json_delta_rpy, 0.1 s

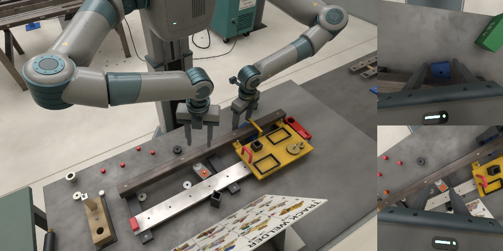R 504 -196 178, 0 0 -100, 62 78 0, 57. L 427 75 32, 0 0 -100, -22 98 0, 81. Base. Camera 926 -448 835, -58 30 -76, 51 86 -5

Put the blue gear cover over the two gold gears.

{"left": {"position": {"x": -0.1, "y": 0.1, "z": -1.6}}}
